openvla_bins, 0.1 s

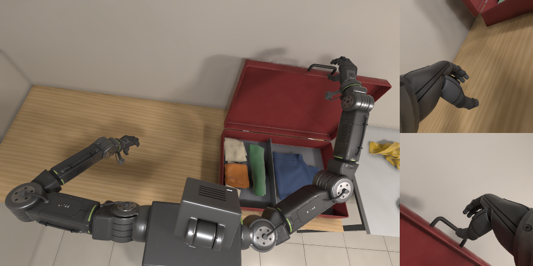R 527 -255 835, -3 -36 93, 13 -93 -35, 36, tips 13 15 104, 18 63 105, 3 64 105, -11 63 102, -23 65 92. L -340 81 1049, -12 45 89, -62 66 -41, 50, tips 12 -8 105, 18 -70 105, 3 -70 105, -11 -71 102, -23 -73 92. Base. Camera 1965, 12 -44 -89

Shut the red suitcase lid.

128 125 133 125 128 128 91 128 123 129 128 129 128 128 128 128 128 130 128 128 130 128 128 128 128 128 128 128 158 128 128 128 128 128 128 128 128 128 128 128 128 128 128 128 128 128 128
